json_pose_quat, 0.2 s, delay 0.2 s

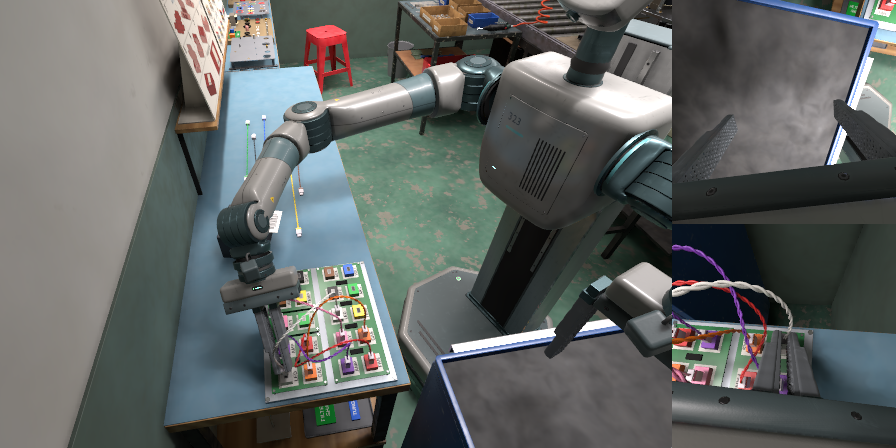R 749 85 862, 7 63 -77, 93 -33 -17, 8. L 452 400 1063, 0 0 -100, 0 -100 0, 128. Base. Camera 805 403 1509, -33 -63 -70, -88 47 -1
{"right": {"position": [0.749, 0.085, 0.862], "rotation": [0.256, -0.784, -0.521, -0.218], "gripper": 0.008}, "left": {"position": [0.452, 0.400, 1.063], "rotation": [0.000, 1.000, 0.000, -0.001], "gripper": 0.128}, "base": [0.000, 0.000, 0.000]}

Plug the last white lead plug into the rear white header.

{"right": {"position": [0.752, 0.089, 0.856], "rotation": [0.240, -0.776, -0.528, -0.248], "gripper": 0.000}}
